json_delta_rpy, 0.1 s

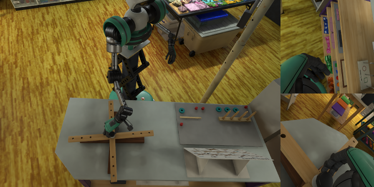R 373 -620 956, 1 0 -100, -38 -92 -1, 27, tips 16 26 124, 24 67 125, 6 68 125, -9 41 58, -21 41 52. L 239 217 946, 12 -90 -41, -59 -40 70, 52, tips 15 -13 124, 21 -80 125, 4 -81 125, -12 -80 121, -27 -83 110. Base. Camera 763 -928 2077, -34 49 -80, 76 65 8

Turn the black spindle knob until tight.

{"right": {"position": {"x": 0.1, "y": -0.3, "z": 0.9}, "rotation": {"roll": -0.1, "pitch": -0.3, "yaw": -10.9}, "grip": 0.13}}
